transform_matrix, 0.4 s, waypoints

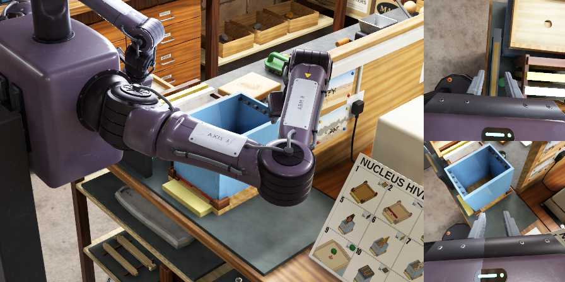R 531 -187 370, 32 56 -76, 87 -50 0, 35. L 420 330 218, 0 42 -91, 100 1 0, 40. Base. Camera -483 -1093 1148, 56 64 -53, 76 -65 2
right matrix: 0.379 0.868 0.320 0.531 0.662 -0.496 0.562 -0.187 0.646 -0.001 -0.763 0.370; gripper: 0.035
left matrix: -0.010 1.000 -0.001 0.420 0.907 0.010 0.421 0.330 0.421 0.003 -0.907 0.218; gripper: 0.040
base: 0.000 0.000 0.000

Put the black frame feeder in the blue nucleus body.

right matrix: 0.379 0.868 0.320 0.531 0.662 -0.497 0.562 -0.188 0.647 -0.001 -0.763 0.370
left matrix: -0.007 1.000 0.000 0.421 0.907 0.007 0.421 0.329 0.421 0.003 -0.907 0.175
